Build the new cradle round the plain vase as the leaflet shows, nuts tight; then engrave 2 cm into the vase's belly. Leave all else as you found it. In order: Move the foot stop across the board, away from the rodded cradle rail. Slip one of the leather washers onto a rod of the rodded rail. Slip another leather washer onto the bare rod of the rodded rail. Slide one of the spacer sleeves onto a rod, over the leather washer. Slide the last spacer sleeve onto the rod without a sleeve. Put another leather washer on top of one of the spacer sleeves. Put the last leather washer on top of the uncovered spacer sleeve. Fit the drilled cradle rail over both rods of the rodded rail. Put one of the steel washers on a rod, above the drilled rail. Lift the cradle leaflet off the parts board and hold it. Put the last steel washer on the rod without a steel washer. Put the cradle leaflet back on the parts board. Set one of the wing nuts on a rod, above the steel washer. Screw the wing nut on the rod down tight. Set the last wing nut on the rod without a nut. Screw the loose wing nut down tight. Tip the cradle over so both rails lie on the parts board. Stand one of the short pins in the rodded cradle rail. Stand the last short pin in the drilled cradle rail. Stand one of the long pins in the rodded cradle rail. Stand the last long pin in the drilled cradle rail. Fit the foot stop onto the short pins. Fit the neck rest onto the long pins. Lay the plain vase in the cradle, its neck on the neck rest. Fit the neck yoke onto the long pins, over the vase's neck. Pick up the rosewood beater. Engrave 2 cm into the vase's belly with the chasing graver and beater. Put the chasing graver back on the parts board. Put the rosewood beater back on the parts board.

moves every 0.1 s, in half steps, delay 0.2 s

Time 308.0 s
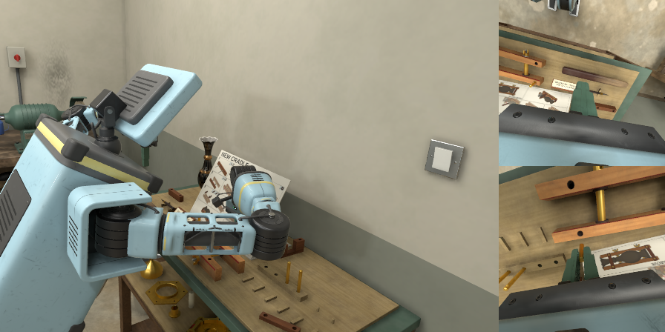C517 R498650533500600500440500580008e517604456 L409613593501600499440501580000e338579620

R415486556
R415486556
R414486558
R412490556
R413494555e453490572
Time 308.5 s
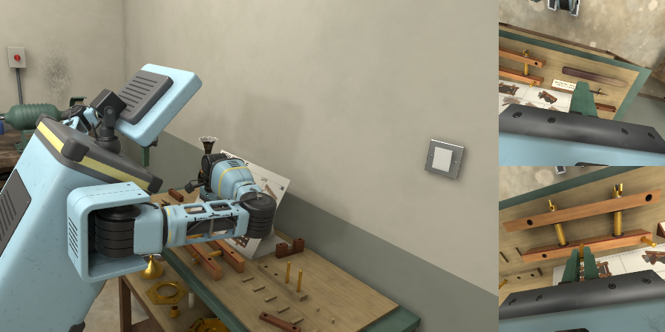C517 R474647548500600500440500580008e510602477 L409614593501600499440501580000e338579620

R413496555e447488573
R415498556
R420502552
R442508536
R467520520
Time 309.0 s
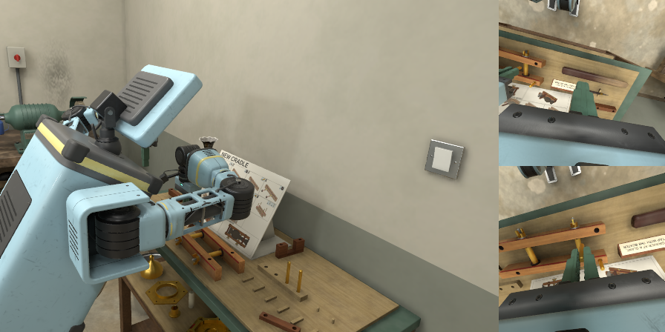C517 R451646563500600499440500580008e496600498 L409614593501600499440501580000e338580620

R488516509
hold
R500500500
hold
R498502499
R498516499
R501530498
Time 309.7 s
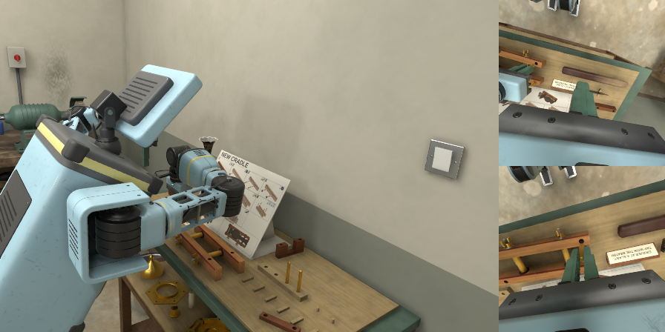C517 R444648567500600500440500580008e489602504 L409613593501600499440501580000e338580620

R501530498
R500522500
R500518500
R500518500
R500520500
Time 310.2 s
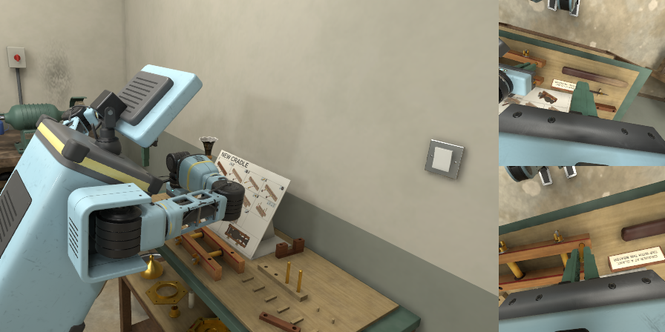C517 R444654567500600500440500580008e489605504 L409614593501600499440501580000e338580620

R500518500
R500510500
hold
hold
R500504500500502500513
